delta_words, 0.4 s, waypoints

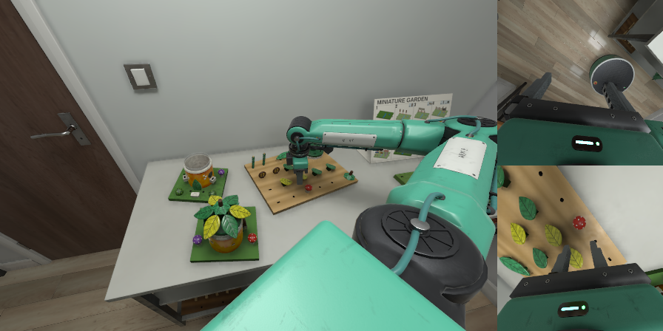R 196 509 494, 17 98 -2, -12 0 -99, 39. L -584 286 -151, 0 100 0, 79 0 61, 110. Base. Head -38 42. Camera 601, 0 67 74, 100 0 0

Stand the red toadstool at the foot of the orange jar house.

R right 44 down 14 near 10 tipnear 1 tipright 4 L left 1 down 1 near 1 B500500500
